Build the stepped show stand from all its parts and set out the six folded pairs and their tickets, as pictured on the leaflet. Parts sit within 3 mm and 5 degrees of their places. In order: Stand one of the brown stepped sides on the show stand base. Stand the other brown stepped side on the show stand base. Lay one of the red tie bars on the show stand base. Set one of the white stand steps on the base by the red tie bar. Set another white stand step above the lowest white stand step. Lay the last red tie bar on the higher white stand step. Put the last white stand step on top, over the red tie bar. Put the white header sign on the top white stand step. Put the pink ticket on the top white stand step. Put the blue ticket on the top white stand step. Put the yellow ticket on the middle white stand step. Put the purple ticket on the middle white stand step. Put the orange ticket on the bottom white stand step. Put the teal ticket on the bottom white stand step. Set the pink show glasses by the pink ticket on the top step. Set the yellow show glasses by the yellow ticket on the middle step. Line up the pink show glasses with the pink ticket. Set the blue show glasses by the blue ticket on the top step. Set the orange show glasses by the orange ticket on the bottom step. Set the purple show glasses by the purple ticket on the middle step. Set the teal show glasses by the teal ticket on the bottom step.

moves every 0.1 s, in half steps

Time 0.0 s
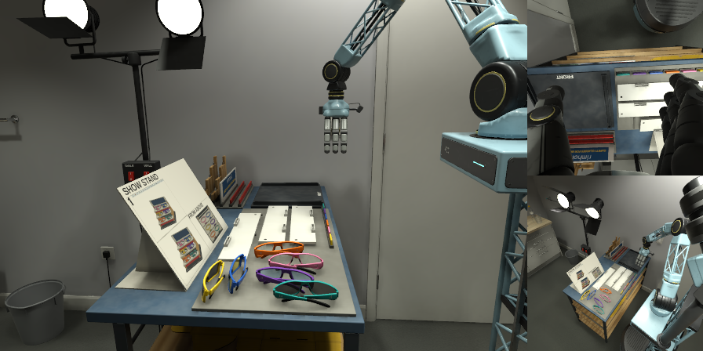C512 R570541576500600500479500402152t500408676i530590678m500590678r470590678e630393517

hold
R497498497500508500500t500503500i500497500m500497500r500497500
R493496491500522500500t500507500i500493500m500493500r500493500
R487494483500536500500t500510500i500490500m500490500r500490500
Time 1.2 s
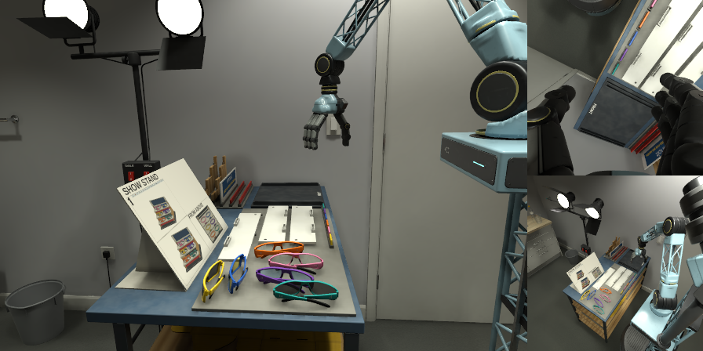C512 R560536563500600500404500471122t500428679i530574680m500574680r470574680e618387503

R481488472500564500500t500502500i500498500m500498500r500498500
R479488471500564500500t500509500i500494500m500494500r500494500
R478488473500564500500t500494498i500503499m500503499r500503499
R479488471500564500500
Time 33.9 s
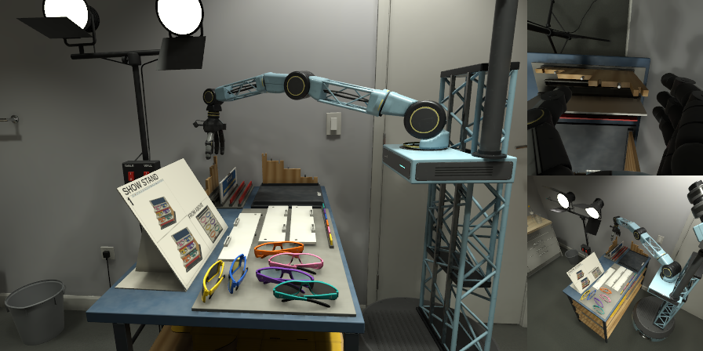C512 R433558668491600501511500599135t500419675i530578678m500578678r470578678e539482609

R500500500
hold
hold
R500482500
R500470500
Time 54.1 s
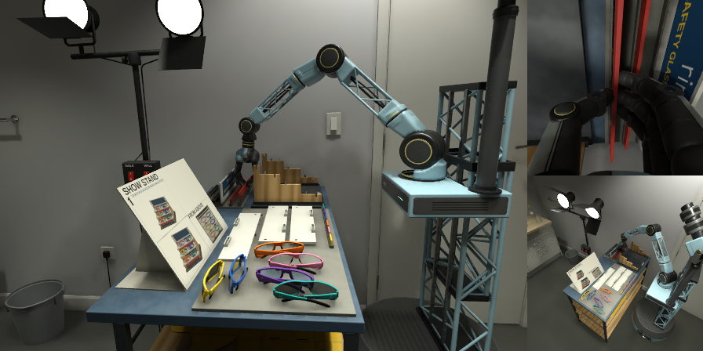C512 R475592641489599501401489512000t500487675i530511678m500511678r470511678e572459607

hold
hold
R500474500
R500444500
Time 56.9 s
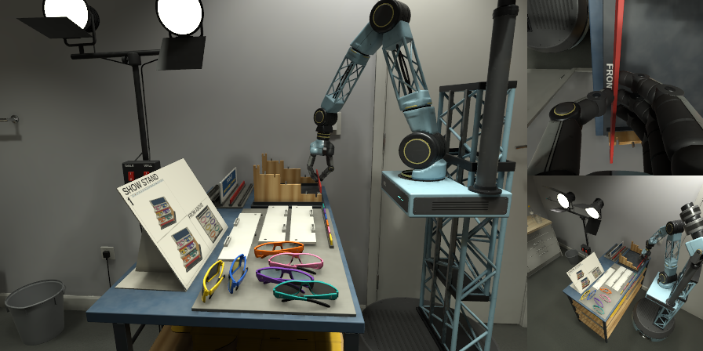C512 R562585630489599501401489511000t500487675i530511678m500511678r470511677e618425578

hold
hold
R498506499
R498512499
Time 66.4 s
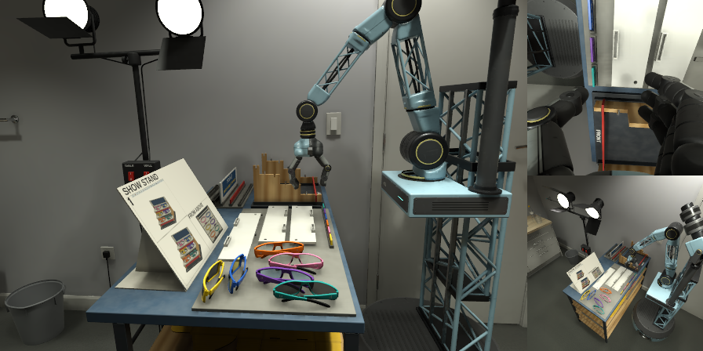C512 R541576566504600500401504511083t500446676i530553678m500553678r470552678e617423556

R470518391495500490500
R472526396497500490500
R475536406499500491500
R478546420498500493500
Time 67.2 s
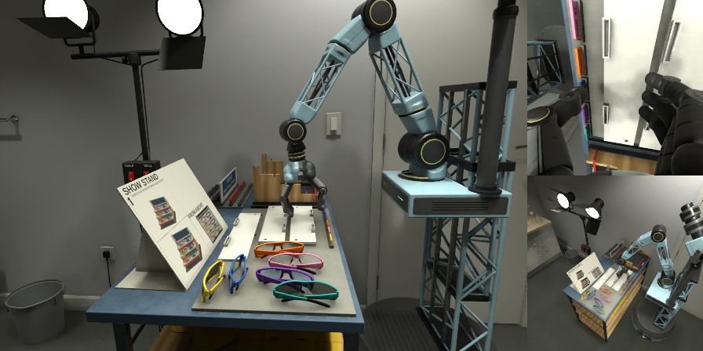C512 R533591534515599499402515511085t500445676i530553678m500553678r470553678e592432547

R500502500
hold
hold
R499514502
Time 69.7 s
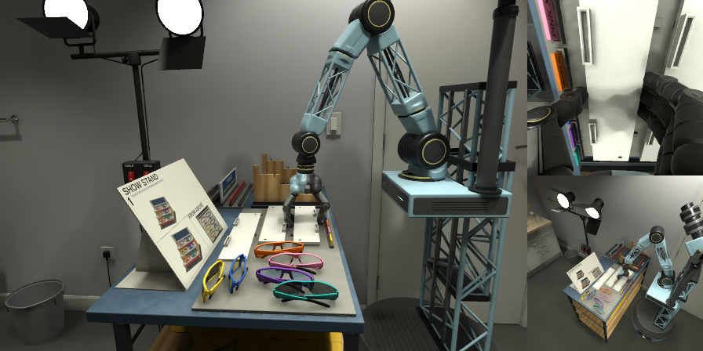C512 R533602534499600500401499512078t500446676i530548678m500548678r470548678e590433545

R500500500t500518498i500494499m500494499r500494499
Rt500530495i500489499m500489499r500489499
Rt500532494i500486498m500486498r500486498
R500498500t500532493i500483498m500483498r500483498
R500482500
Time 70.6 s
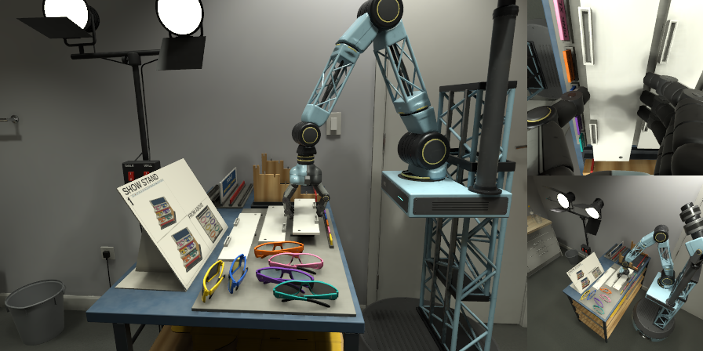C512 R533594533498600500401498512077t500449676i530549678m500549678r470549678e598429546

hold
hold
hold
R501472503
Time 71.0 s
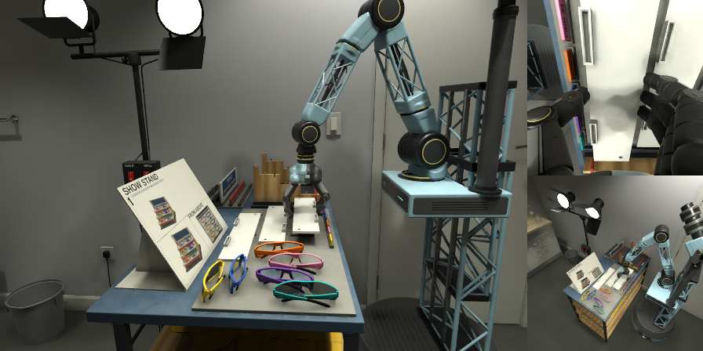C512 R533593534499600500401499512077t500449676i530549678m500549678r470549678e598429546

R503444510
R508422535
R514418567
R518436596
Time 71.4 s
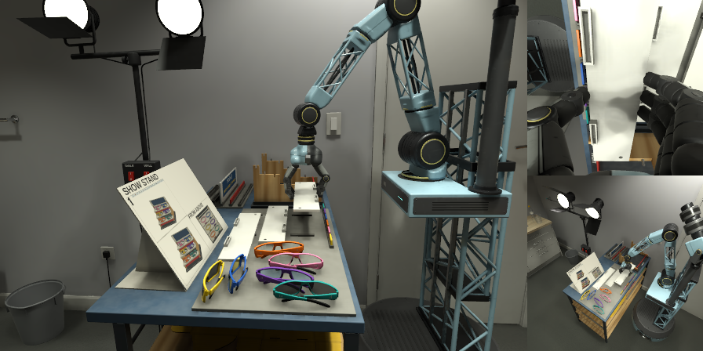C512 R535576544498600500401498512077t500449676i530549678m500549678r470549678e613424550

R523460613
R524482622
R524494626501500498500
R525500629
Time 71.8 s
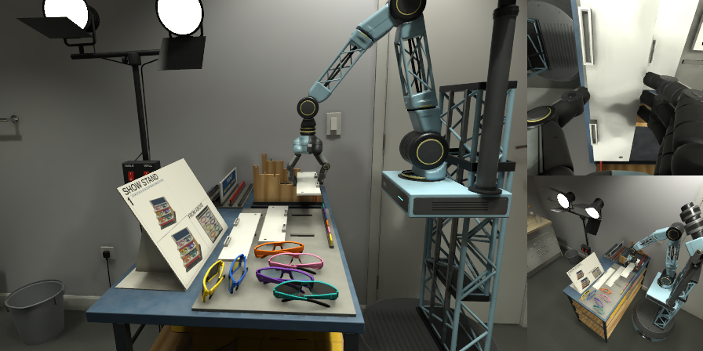C512 R541573571499600499401499511077t500449676i530549678m500549678r470549678e622422555

R525504629
R526506627
R524506626
R524508626
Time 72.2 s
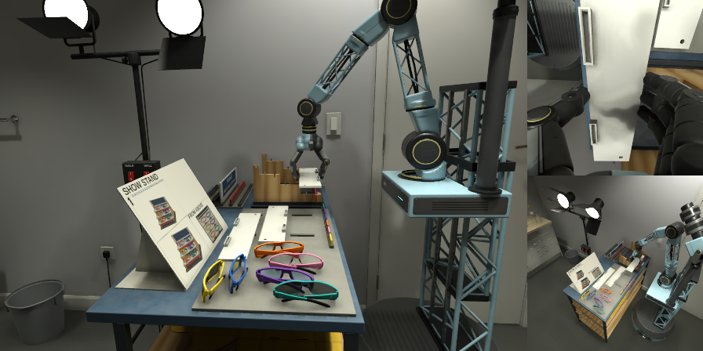C512 R546574598499600499401499511077t500449676i530549678m500549678r470549678e620423561

R525512624
R522516615
R519520601503500499500
R516528585
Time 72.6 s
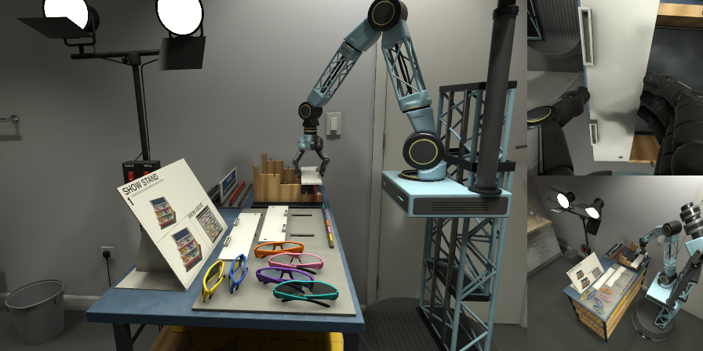C512 R551578622499600499401499511077t500449676i530549678m500549678r470549678e613425569

R511534568
R510538548
R507536532
R503524516
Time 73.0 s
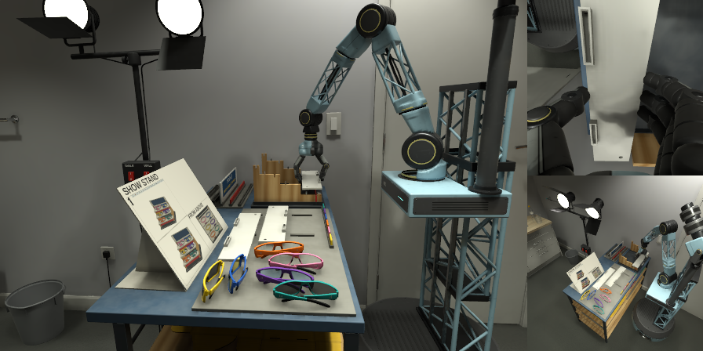C512 R553586632499600500401499511077t500449676i530549678m500549678r470549678e606429577

hold
hold
hold
R500500500
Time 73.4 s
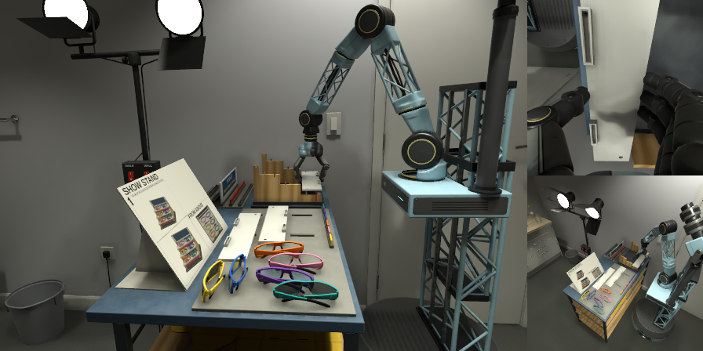C512 R553587632499600500401499511077t500449676i530549678m500549678r470549678e605429578

R501504498
R501506498
R498506499
R496504501
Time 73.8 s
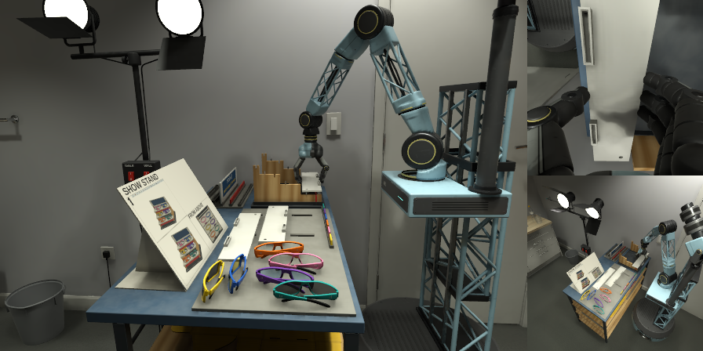C512 R552588632499600500401499511077t500449676i530549678m500549678r470549678e604430578

R496504501
R494502500
R494502500
R500506500
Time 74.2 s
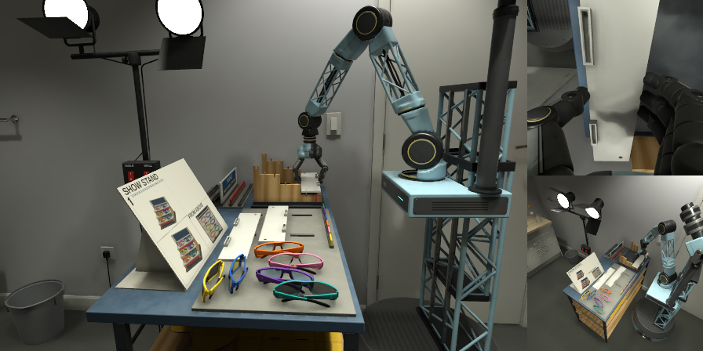C512 R551589632499600500401499511077t500449676i530549678m500549678r470549678e603430579

R504510499
R502512501
R500508500
R500506500
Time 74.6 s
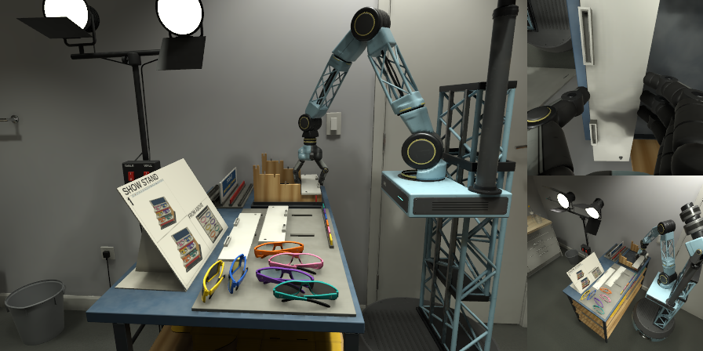C512 R552591632499600500401499511077t500449676i530549678m500549678r470549678e601431580

R500506500
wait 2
R500502500t500524497i500487499m500487499r500487499
R500502500500500500500t500508500i500495500m500496500r500495500
Rt500499500i500501500m500501500r500501500
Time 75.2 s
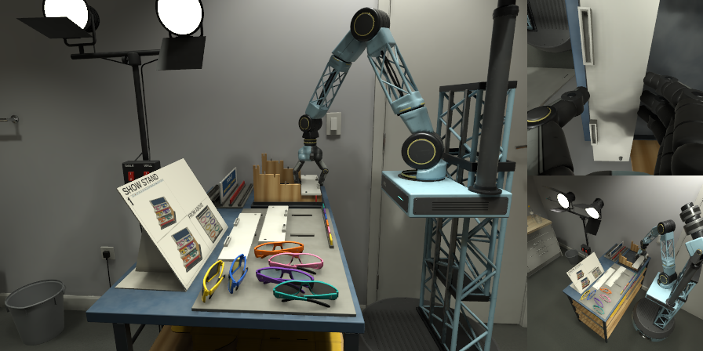C512 R552591632499600500401499511078t500448676i530549678m500549678r470549678e601431580

hold
Ri500501500m500501500r500501500
Rt500500499i500501500m500501500r500501500
Rt500498500i500503500m500503500r500503500
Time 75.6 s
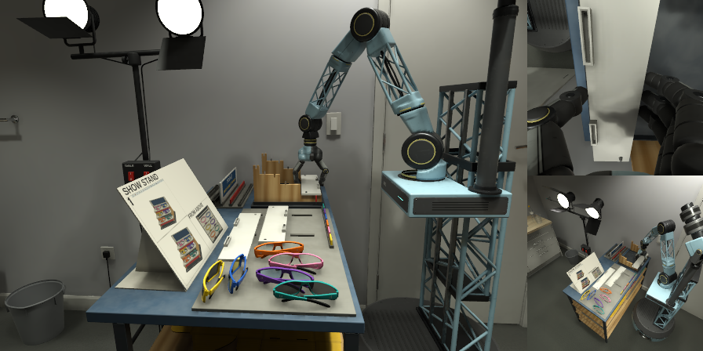C512 R552592632499600500401499511082t500446675i530551678m500551678r470551678e601431580

Rt500494500i500507500m500507500r500507500
Rt500492500
Rt500495500m500504500r500504500
Rt500498500
hold
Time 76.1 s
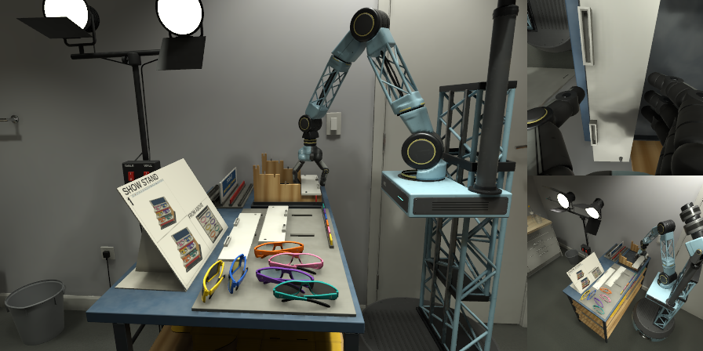C512 R552592632499600500401499511094t500440676i530557678m500557678r470557678e601431580

R500496500
R500478500
R502454501t500503500i500498500m500498500r500499500
R503436499t500501500i500500499m500500499r500500499
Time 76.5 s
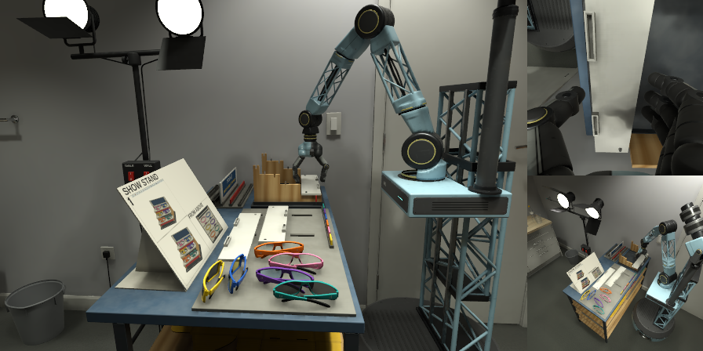C512 R552585632499600500401499511092t500441676i530557678m500557678r470557678e604429578

R499424497t500508500i500496500m500496500r500496500
R490410486500500500500t500501500i500499500m500499500r500499500
R479404469i500498500m500498500r500498500
R461428439501500503500t500510500i500493500m500493500r500493500
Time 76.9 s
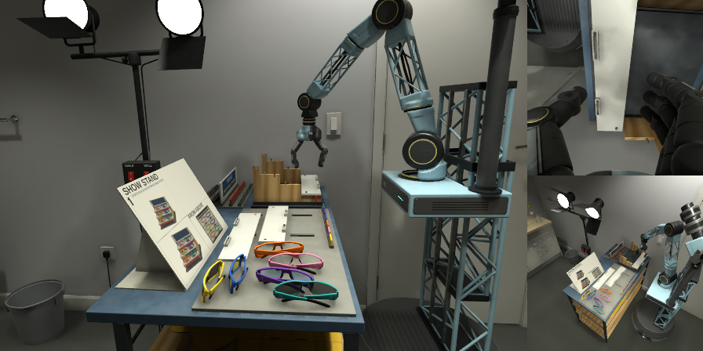C512 R549566627498600501401498511087t500444676i530555678m500554678r470555678e617424569

R442462413t500501500i500498500m500498500r500498500
R433486399501500503500
R432498396
R434504395499500504500
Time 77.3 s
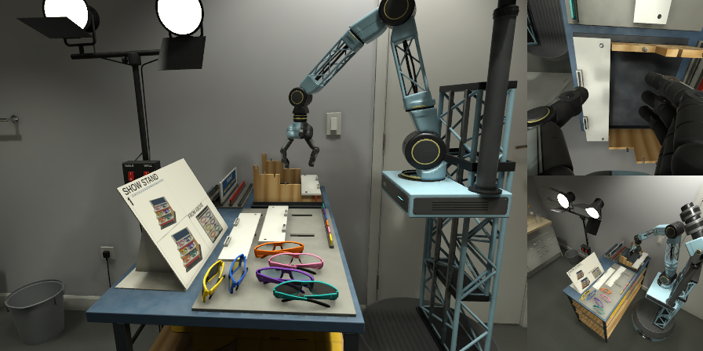C512 R535563605496600502401496511083t500446676i530553678m500552678r470553678e619423563

R432508396500500506500
R432510396
R433510397501500504500
R433510397501500504500
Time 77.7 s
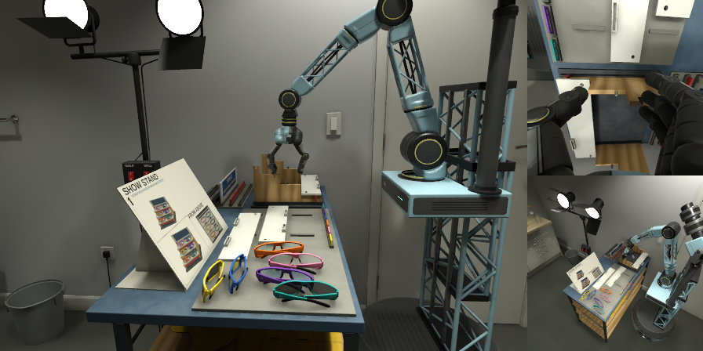C512 R520565582493600503401493512084t500445676i530553678m500552678r470553678e613424559

R433508397500500506500
R433508397
R433510397501498504500
R433510397500498506500
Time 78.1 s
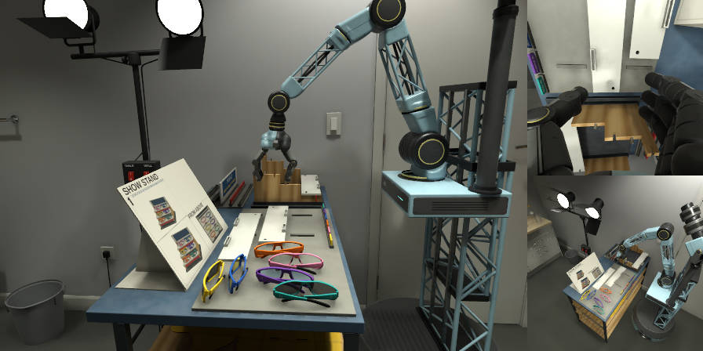C512 R505567559490599504401490511084t500445676i530553678m500552678r470553678e604427554

R433510397500500506500
R435510397501500504500
R433512397501500504500
R433516399501500504500
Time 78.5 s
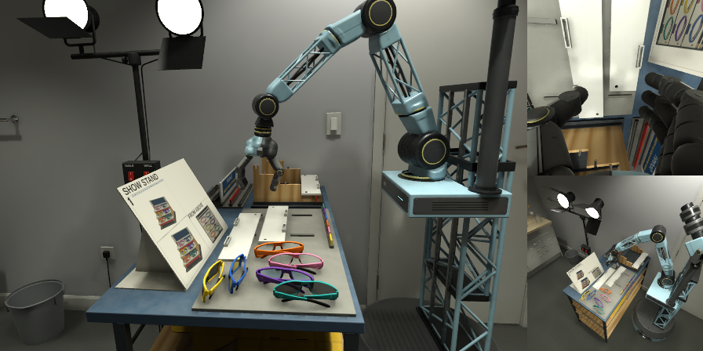C512 R490569536488599505401487511084t500445676i530553678m500552678r470553678e593432546

R434522401500500506500
R438534407
R446544416501498504500
R458562435501498504500
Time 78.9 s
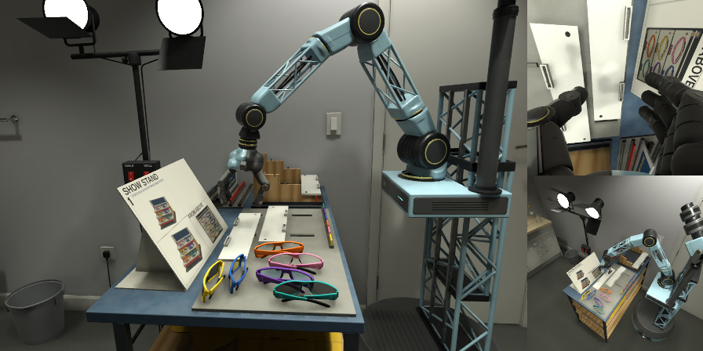C512 R477577517485599506402485511084t500445676i530553678m500553678r470553678e579440536

R470572453
R485568477
R496554494
R501528503
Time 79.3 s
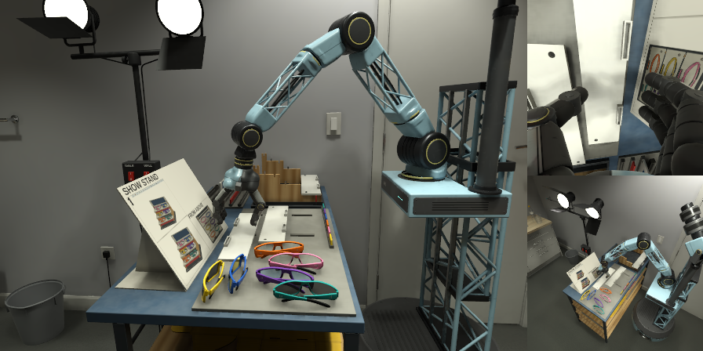C512 R474591512485599506402484511084t500445676i530553678m500553678r470553678e570447530

R501508503499500502500
hold
hold
R500480494
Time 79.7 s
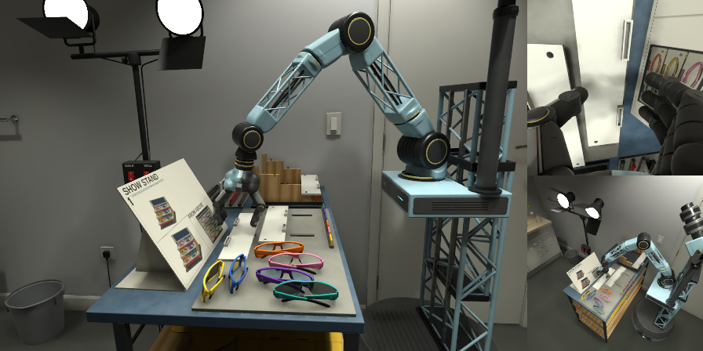C512 R474591512484599506402483511084t500445676i530553678m500553678r470553678e570447530

R501468485
R499492485
R498526489
R498526493
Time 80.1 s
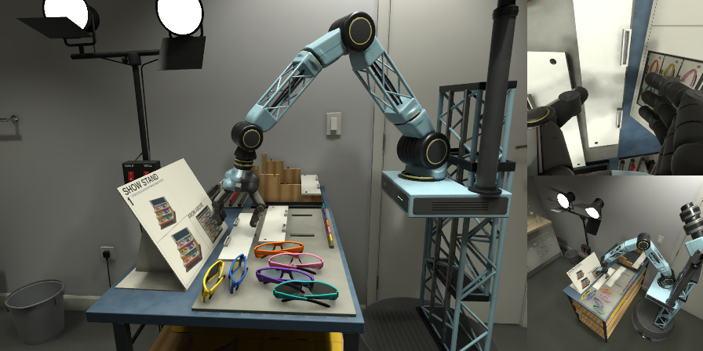C512 R474591509484599506402484511084t500445676i530553678m500553678r470553678e570448529

hold
hold
hold
R500516500
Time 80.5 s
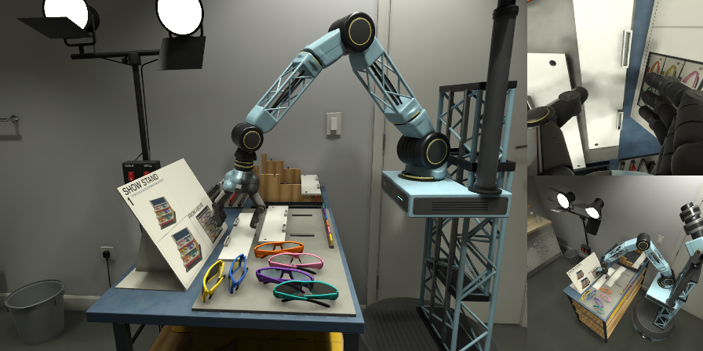C512 R474591509484599506402483511084t500445676i530553678m500553678r470553678e570448529

R500530500
R500530500
R500520500
R497508501
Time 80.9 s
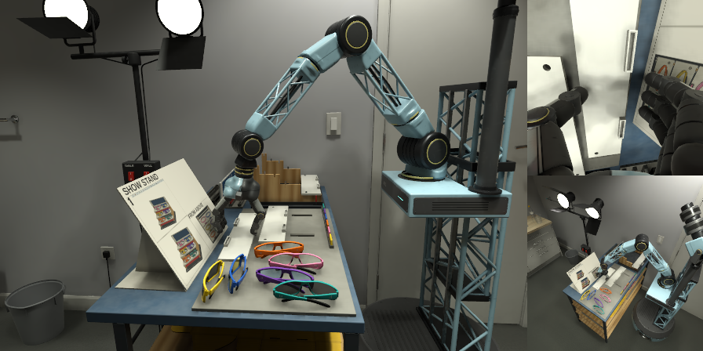C512 R474597509484599506402483511084t500445676i530553678m500553678r470553678e567450528

R491502501
R489500502
R489500502
R496498501501500498500
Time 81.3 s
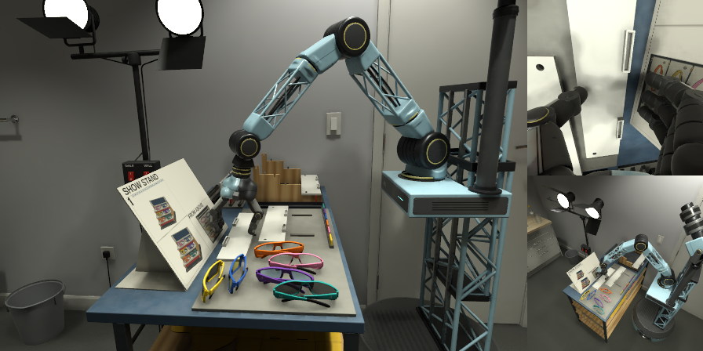C512 R472597509484599506402484511085t500444676i530553678m500553678r470553678e566451528

R502498501500500494500
R511504500499502485500
R515516499497502480500
R511526500497500484500
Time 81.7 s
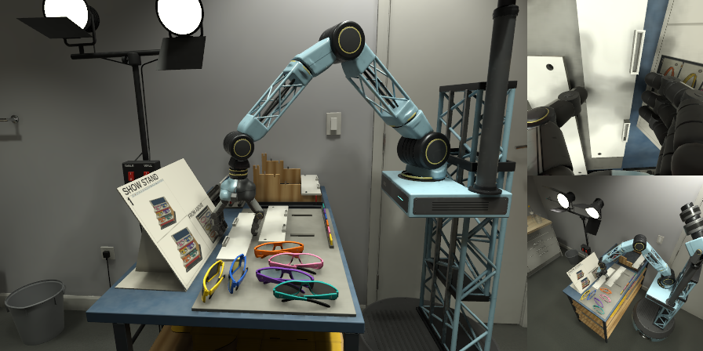C512 R474599509495600505401495512085t500444676i530553678m500553678r470553678e562454529

R504528501497500490500
R502520501499500496500
R499508502
R500502500500500500500i500498500m500498500r500498500
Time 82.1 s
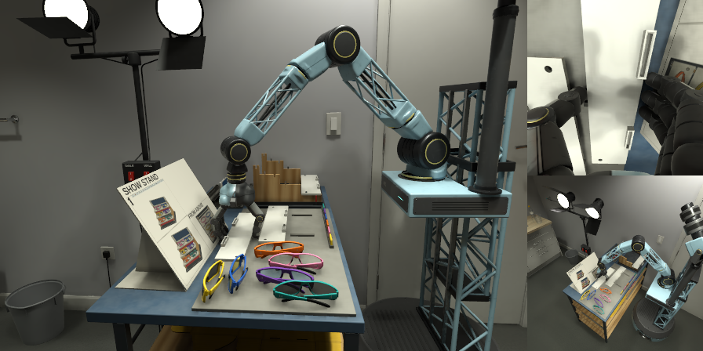C512 R475602509499600504401498511085t500444675i530553678m500553678r470553678e559457530

Ri500495500m500495500r500495500
Ri500491500m500491500r500491500
Ri500490500m500490500r500489500
Rt500509500i500498500m500498500r500498500
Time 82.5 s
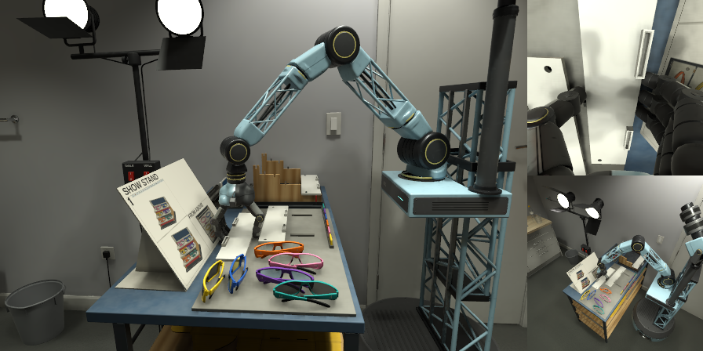C512 R475602509499600504401499511079t500443676i530546678m500546678r470545678e559457530

Rt500522498i500495499m500495499r500496499
Rt500534495i500490499m500490499r500491499
Ri500487498m500487498r500487498
R499498502t500532494i500483498m500483498r500483498
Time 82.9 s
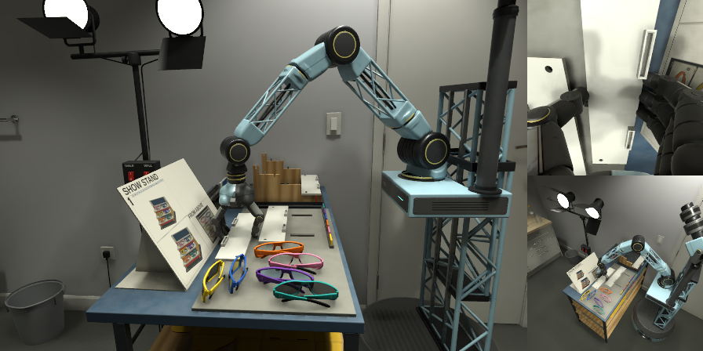C512 R475602509499600504401499511077t500448676i530548678m500548678r470548678e559457530

R499484502i500482498
R500466500
R501456498
R500460500
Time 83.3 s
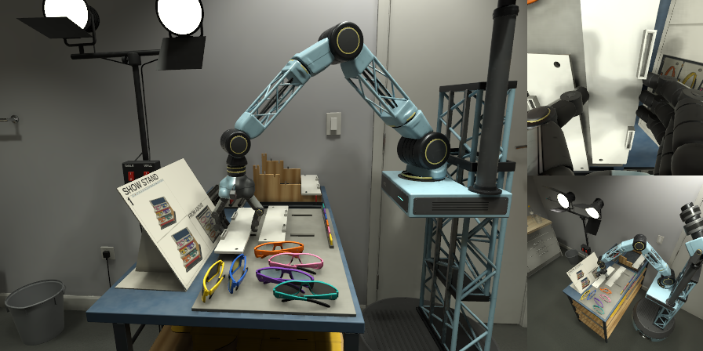C512 R475595509499600504401498511077t500448676i530548678m500548678r470547678e562454531

R500476500
hold
R500498500
hold
R499494502
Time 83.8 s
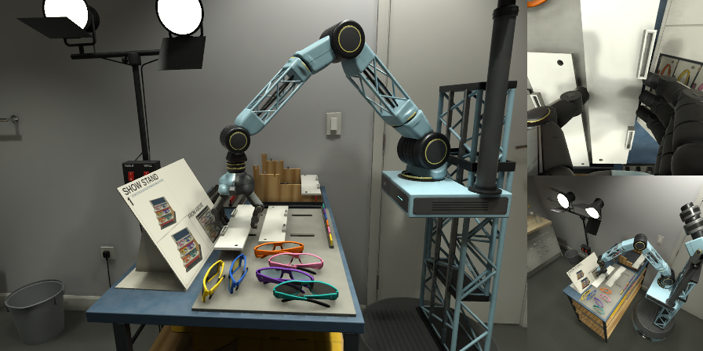C512 R475593509499600504401498511077t500448676i530548678m500548678r470547678e563453531

R500472500
R501444503500502500500
R507414515500510500500
R514398531500522500500
